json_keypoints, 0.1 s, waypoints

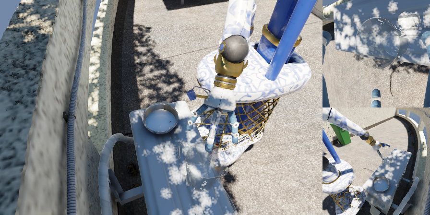R 355 431 195, 35 52 -78, -43 -65 -62, 142, tips 0 -82 147, 71 41 147, -71 41 147. Camera 556 720 728, -13 -63 -77, -97 24 -4
{"arm": {"points": [313.4, 368.9, 289.0, 390.6, 483.6, 245.7, 320.4, 378.0, 144.6], "thumb": [0.0, -81.6, 146.7], "index": [70.8, 41.2, 146.6], "middle": [-71.1, 40.8, 147.0]}}

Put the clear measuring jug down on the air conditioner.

{"arm": {"points": [302.4, 354.3, 326.0, 379.2, 468.8, 281.5, 309.6, 361.8, 181.6], "thumb": [0.0, -81.2, 147.1], "index": [71.7, 41.2, 146.5], "middle": [-71.0, 40.7, 147.1]}}
